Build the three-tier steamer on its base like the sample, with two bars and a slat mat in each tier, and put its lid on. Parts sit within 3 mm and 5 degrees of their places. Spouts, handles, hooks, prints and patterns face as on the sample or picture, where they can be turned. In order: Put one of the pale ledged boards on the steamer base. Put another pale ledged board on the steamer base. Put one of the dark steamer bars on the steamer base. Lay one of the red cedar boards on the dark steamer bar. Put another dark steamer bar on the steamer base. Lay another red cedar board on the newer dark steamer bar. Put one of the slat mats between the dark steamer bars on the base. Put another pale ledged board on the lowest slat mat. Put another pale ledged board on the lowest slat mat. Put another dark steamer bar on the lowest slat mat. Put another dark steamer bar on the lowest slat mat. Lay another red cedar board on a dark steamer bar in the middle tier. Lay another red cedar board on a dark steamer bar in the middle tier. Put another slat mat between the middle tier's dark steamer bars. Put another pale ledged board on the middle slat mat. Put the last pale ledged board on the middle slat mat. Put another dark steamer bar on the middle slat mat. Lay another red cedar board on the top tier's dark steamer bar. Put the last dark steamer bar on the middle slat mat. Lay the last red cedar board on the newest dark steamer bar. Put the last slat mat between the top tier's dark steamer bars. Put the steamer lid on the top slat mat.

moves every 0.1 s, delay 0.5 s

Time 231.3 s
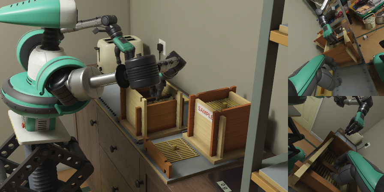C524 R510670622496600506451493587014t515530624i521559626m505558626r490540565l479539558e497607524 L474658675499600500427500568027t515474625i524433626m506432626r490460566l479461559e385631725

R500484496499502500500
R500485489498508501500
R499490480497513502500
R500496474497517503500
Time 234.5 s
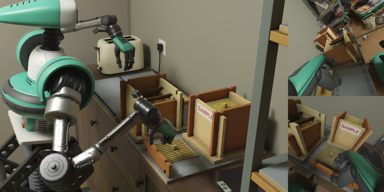C524 R510687558478594528589507546032t515524624i524571625m506571625r490540566l478539559e434674492 L474658675499600500427500568027t515474625i524433626m506432626r490460566l479461559e385631725

R500521499i500496500m500496500
R500518500t500505500i500496500m500496500
R500511500t500504500i500496500m500496500
Rt500504500i500496500m500496500
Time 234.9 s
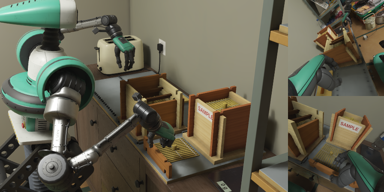C524 R510690558478593528590508543032t515524624i524571625m506571625r490540566l478539559e433674493 L474658675499600500427500568027t515474625i524433626m506432626r490460566l479461559e385631725

Rt500504500i500495500m500496500
Rt500504500i500495500m500496500
Rt500504500i500495500m500496500
Rt500504500i500495500m500496500
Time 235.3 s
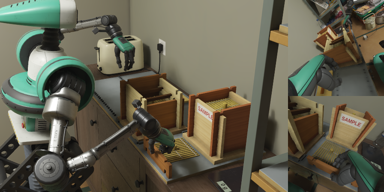C524 R510697558479594528590508542022t515530624i524566625m506567625r490540566l478539559e429676494 L474658675499600500427500568027t515474625i524433626m506432626r490460566l479461559e385631725

Rt501509498i498498500m499497500
Rt501514495i498494498m499494497
hold
Rt501512496
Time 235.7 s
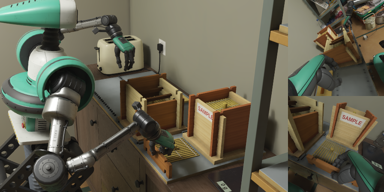C524 R510698558479594528590508542012t515534624i524561625m506562625r490540566l478539559e429676494 L474658675499600500427500568027t515474625i524433626m506432626r490460566l479461559e385631725

hold
hold
Rt501511496
hold
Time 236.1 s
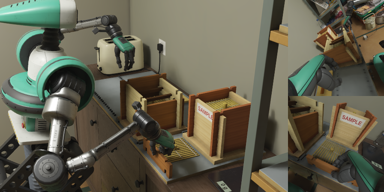C524 R510698558479594528590508542008t515537625i523560626m505560626r490540566l478539559e429676494 L474658675500600500427500568027t515474625i524433626m506432626r490460566l479461559e385631725

hold
hold
R500490500
R500479500
R500467502500496500500e518491493
